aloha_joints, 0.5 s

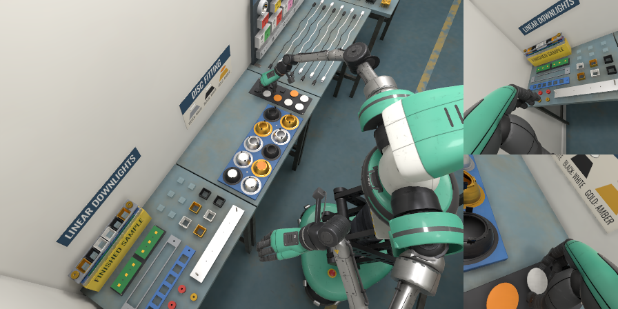R joints 39 84 -67 59 144 -36 -68, 414 -646 22, 2 0 -100, 99 16 2, 23, tips 15 21 125, 16 73 126, 7 43 73, -10 41 65, -22 39 59. L joints 76 61 -35 128 73 -106 53, 413 220 386, 0 0 -100, -100 0 0, 96, tips 15 12 123, 21 -106 124, 4 -106 125, -13 -107 122, -28 -104 102. Torso joints 291. Base. Camera 488 451 1318, 7 -49 -87, -100 -2 -7
[1.329, 1.073, -0.618, 2.241, 1.277, -1.856, 0.918, 1.00, 0.015, 0.012, 0.123, 0.021, -0.106, 0.124, 0.004, -0.106, 0.125, -0.013, -0.107, 0.122, -0.028, -0.104, 0.102, 0.684, 1.470, -1.167, 1.031, 2.517, -0.632, -1.183, 0.24, 0.015, 0.021, 0.125, 0.016, 0.073, 0.126, 0.007, 0.043, 0.073, -0.010, 0.041, 0.065, -0.022, 0.039, 0.059, 0.291, 0.000, 0.000, 0.000]

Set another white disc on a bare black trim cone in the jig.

[1.329, 1.073, -0.618, 2.241, 1.277, -1.856, 0.918, 1.00, 0.015, 0.012, 0.123, 0.021, -0.106, 0.124, 0.004, -0.106, 0.125, -0.013, -0.107, 0.122, -0.028, -0.104, 0.102, 0.720, 1.604, -1.124, 1.250, 2.427, -0.713, -1.151, 0.20, 0.015, 0.023, 0.125, 0.016, 0.071, 0.126, 0.007, 0.043, 0.071, -0.010, 0.041, 0.064, -0.021, 0.039, 0.058, 0.291, 0.000, 0.000, 0.000]
